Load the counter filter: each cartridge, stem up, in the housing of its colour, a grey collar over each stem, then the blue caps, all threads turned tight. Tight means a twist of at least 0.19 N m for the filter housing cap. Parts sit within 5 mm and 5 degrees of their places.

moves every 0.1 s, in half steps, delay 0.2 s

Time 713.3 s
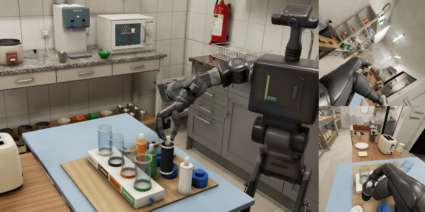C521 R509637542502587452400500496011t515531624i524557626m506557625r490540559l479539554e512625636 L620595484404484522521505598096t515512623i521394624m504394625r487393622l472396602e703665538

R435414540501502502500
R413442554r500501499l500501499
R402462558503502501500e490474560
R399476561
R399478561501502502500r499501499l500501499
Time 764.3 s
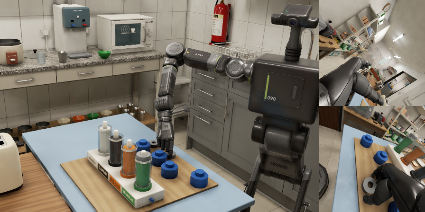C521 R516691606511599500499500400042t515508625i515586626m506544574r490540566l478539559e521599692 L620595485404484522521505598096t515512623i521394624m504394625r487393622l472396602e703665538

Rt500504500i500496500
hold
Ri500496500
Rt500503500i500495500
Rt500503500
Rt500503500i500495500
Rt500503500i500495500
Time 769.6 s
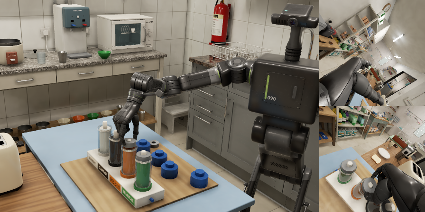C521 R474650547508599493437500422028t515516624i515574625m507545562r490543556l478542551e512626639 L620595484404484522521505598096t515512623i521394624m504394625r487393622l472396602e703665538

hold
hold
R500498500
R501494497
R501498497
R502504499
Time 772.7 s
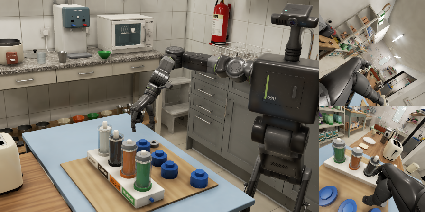C521 R487657593510596474413496451045t515505625i515588626m507544574r490540566l479539559e522594692 L620595485404484522522506597096t515512623i521394624m504394625r487393622l472396602e703665538

R529544607489526493500e557446550
R530546609489524493500
R529550604490524492500
R529556600491524494500
R525570579494520494500
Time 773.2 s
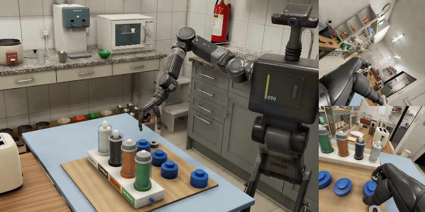C521 R494668619509592463404498471045t515505625i515588626m507544574r490540566l479539559e537581705 L620595485404484522522506597096t515512623i521394624m504394625r487393622l472396602e703665538

R519580557495514496500
R509576530
R503558512
R503532501
hold
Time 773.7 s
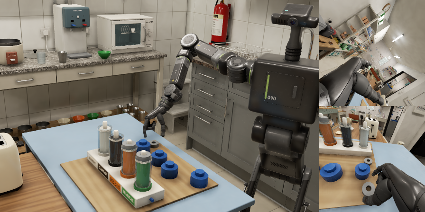C521 R497685632508590458402499481045t515505625i515588626m507544574r490540566l479539559e541592713 L620595485404484522522506597096t515512623i521394624m504394625r487393622l472396602e703665538

hold
hold
hold
hold
R498500497
hold
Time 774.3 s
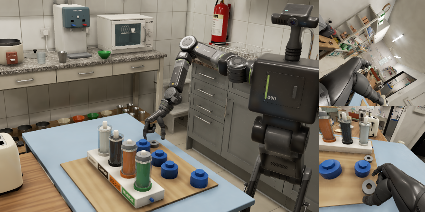C521 R498686632508591458402500481045t515505625i515588626m507544574r490540566l479539559e541593712 L620595485404484522521506598096t515512623i521394624m504394625r487393622l472396602e703665538

hold
R501498497
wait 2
R499512498t500504500i500497500
R498524497
R498526497i500497500
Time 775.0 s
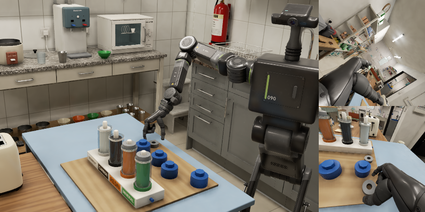C521 R497687632508591458402500481045t515506625i515588626m507544574r490540566l479539559e540594712 L620595485404484522521506598096t515512623i521394624m504394625r487393622l472396602e703665538

R499516498t500503500i500497500
R500508500t500503500i500497500
Ri500496500
Rt500503500i500496500
Rt500503500i500496500
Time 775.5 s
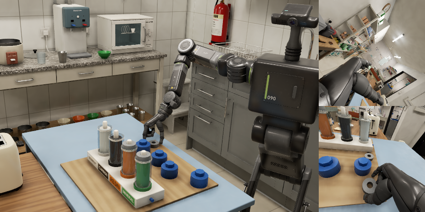C521 R497691632508591458402500481037t515511625i515582626m507544574r490540566l479539559e539597711 L620595485404484522521506598096t515512623i521394624m504394625r487393622l472396602e703665538

Rt500503500i500495500
Rt500503500i500495500
Rt500504500i500494500
Ri500494500
Rt501505499i501494499
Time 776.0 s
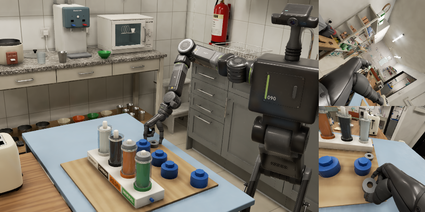C521 R497691632508591458402500481030t514514625i515575626m507544574r490540566l479539559e539597711 L620595485404484522521506598096t515512623i521394624m504394625r487393622l472396602e703665538

Rt502515498i502485497m500500498r500501498l500501498
Rt502525495i503476494m500500497r500500497l501500497
R501496497t502527494i503475493m500500497
R501482497t502528493i503473492m500500497r500500497l501500497
R501462497m500500497r500500497
R501434497m500500497l500500498
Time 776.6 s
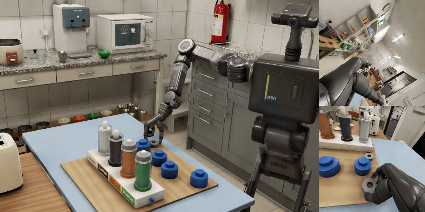C521 R497690632508591458402500481027t515516624i515574625m507544571r490540563l479539556e539596711 L620595485404484522521506598096t515512623i521394624m504394625r487393622l472396602e703665538

R502412496t501527494m500500497r500500497l500500498
R495398489500502500500
R488396477500504500500m500500497r500501497l500501498
R475412452500506500500
R460430428500510500500m500500497
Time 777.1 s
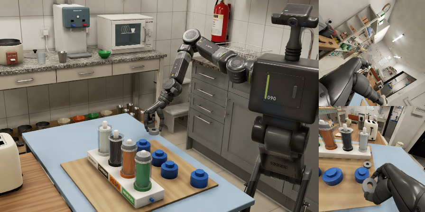C521 R496670630507591458401500483027t515516624i514574625m507544566r490540559l479539553e544580711 L620595485404484522521506598096t515512623i521394624m504394625r487393622l472396602e703665538

R451446413500512500500m500501498r499501499l500501499
R449452410500514500500
R449452410500514500500
R449452410498514501500m500501499r500501499l500501499
R449450410498512501500
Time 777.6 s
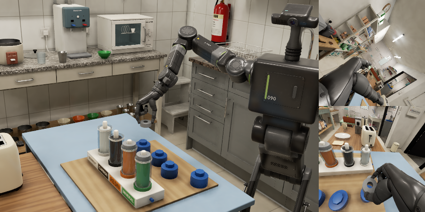C521 R484656610503591459400500493028t515516624i514574625m507545563r490542557l478541552e532582701 L620595485404484522521505598096t515512623i521394624m504394625r487393622l472396602e703665538

R449452410498514501500
R449452410498514501500
R450454411500514500500
R448452412501514502500t500527493r500501499
R452456412501514502500
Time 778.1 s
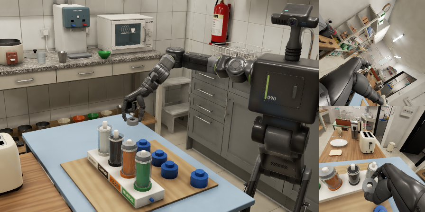C521 R471644588499591458400500504028t515516624i514574625m507545562r490542556l478542551e517608684 L620595485404484522521505598096t515512623i521394624m504394625r487393622l472396602e703665538

R454466415499514503500
R459482422499512503500
R473506449501508502500
R490524476
R498522497
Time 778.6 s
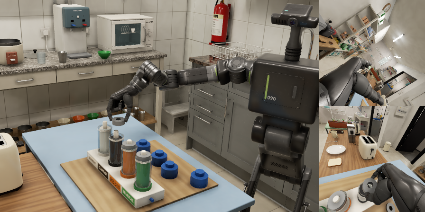C521 R460639569495591458401501514028t514516624i514574625m507545562r490543556l478542551e512624656 L620595484404484522521505598096t515512623i521394624m504394625r487393622l472396602e703665538

R501508502
hold
hold
hold
hold
hold
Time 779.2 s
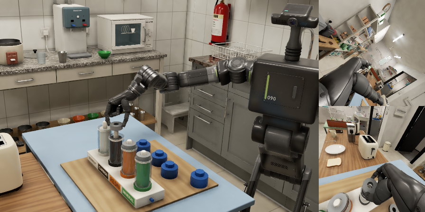C521 R460642568494591459401500514028t513516624i514574625m507545562r490543556l478542551e512625656 L620595484404484522521505598096t515512623i521394624m504394625r487393622l472396602e703665538

R504496502
R505496504
R504496502
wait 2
R502508499
R502518499498500501500
R503526501
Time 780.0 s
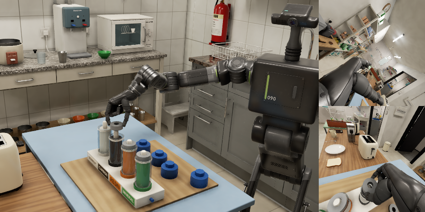C521 R460642569494591459401500514028t513516624i514574625m507545562r490543556l478542551e512625656 L620595484404484522521505598096t515512623i521394624m504394625r487393622l472396602e703665538

R503524501
R504524502
R503522501
R503520501e500500507
R503516501
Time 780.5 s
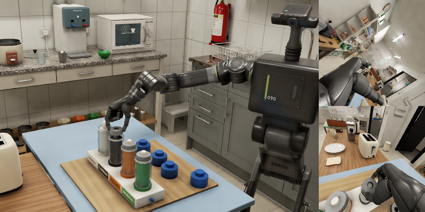C521 R460648569494591458401500514028t513516624i514574625m507545562r490543556l478542551e513627658 L620595485404484522522505598096t515512623i521394624m504394625r487393622l472396602e703665538

R501508502
hold
hold
hold
R503496501t501520496i503479495
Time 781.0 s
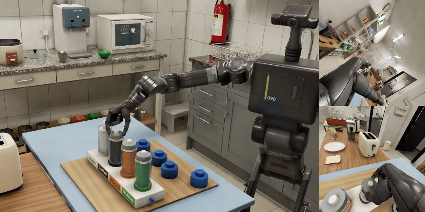C521 R460652569494591458401500514028t513516624i514574625m507545562r490543556l478542551e513627659 L620595485404484522521505598096t515512623i521394624m504394625r487393622l472396602e703665538

R503494501t500507499i501493499
Rt500499500i500501500
Rt500499500
Rt500499500i500502500
R503494501t500498500i500502500
R503480501t500495500i500506500m500499502r500499501l500499501
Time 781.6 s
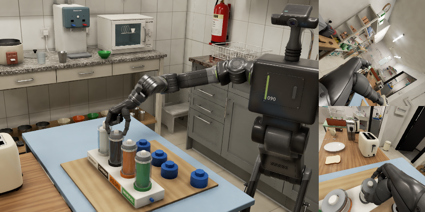C521 R460651569494591458401500514032t513514624i514576625m507545562r490543556l478542551e513627658 L620595484404484522521505598096t515512623i521394624m504394625r487393622l472396602e703665538

R504460507500502500500t501491500i501511500m500499505r500499502
R506440529502508499500i501511500m500499506r500498506l501498505
R509436556503516498500i501507500m500500506r500499504l501499504
R513460586504526500500m500500506r500497505l501498504
R516498605504530500500t501500500m500499505r500498503l500499505
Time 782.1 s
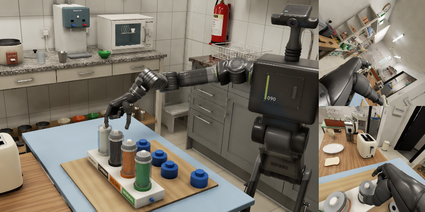C521 R460641574492591459402500520046t514505624i515588625m507544568r490541560l478540555e512624660 L620595484404484522522505598096t515512623i521394624m504394625r487393622l472396602e703665538

R518524616505534497500r500499503
R516532613505532497500m500500502r500500502
R517546603505530497500
R514560590505528497500r500500502
R512576568503522498500r500501501
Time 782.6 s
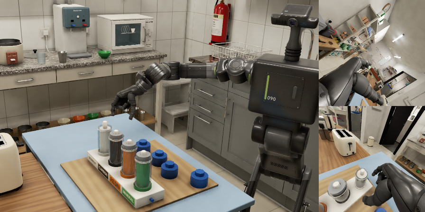C521 R464647601483592466411500545046t515505624i515588625m507544574r490539564l478539559e516613681 L620595485404484522522505597096t515512623i521394624m504394625r487393622l472396602e703665538

R509588549503514498500r500501501
R504596526502508499500r500501501
R502596511
R501598502
R502594499
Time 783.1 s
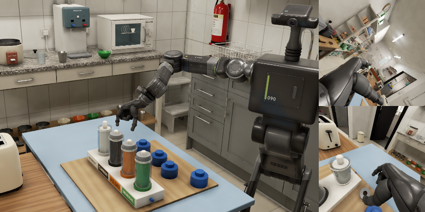C521 R465669612480593470417500556046t515505624i515588625m507544574r490540566l478539560e518608686 L620595485404484522521505598096t515512623i521394624m504394625r487393622l472396602e703665538

R502578499
R502556499
R502528499
hold
hold
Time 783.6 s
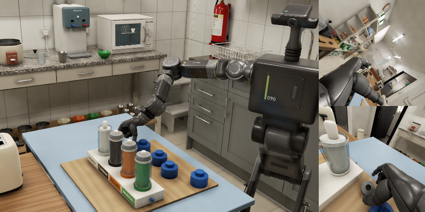C521 R465686612480593470417500555046t515505624i515588625m507544574r490540566l478539560e518616684 L620595485404484522521505598096t515512623i521394624m504394625r487393622l472396602e703665538

hold
R502510499t500506500i500496500
R502524499
R502528499i500496500
R502516499t500505500i500495500
hold
